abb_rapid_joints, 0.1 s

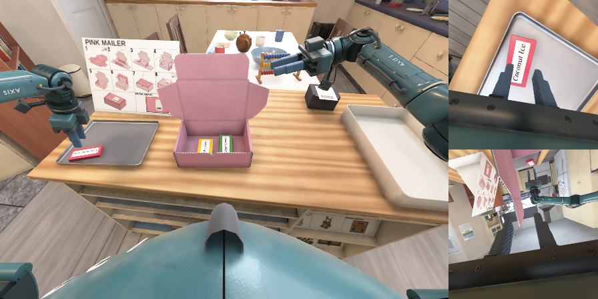R joints 80 37 -66 54 -34 80 104, 595 -149 1076, -2 97 -26, -100 -1 2, 35. L joints 102 54 -122 68 -88 80 116, 515 494 871, -8 25 -97, 97 24 -2, 32. Torso joints 347. Base. Head 0 48. Camera 108 0 1273, 67 0 -74, 0 -100 0
T_ROB_R: MoveAbsJ [80.1,37.2,-66.1,54.1,-34.2,80.3,104.0], vmax, fine, tool0;
T_ROB_R: g_MoveTo 35.2;
T_ROB_L: MoveAbsJ [102.4,54.2,-121.6,68.0,-88.4,80.4,116.4], vmax, fine, tool0;
T_ROB_L: g_MoveTo 32.3;
Set_torso [347.3];
Set_base [0.0,0.0,0.0];
Set_head [-0.1,48.1];

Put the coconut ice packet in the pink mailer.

T_ROB_R: MoveAbsJ [80.1,37.2,-66.1,54.0,-34.2,80.3,104.0], vmax, fine, tool0;
T_ROB_L: MoveAbsJ [102.3,53.8,-121.4,69.4,-88.6,80.4,118.1], vmax, fine, tool0;
T_ROB_L: g_MoveTo 52.3;
Set_base [-0.1,0.0,0.0];
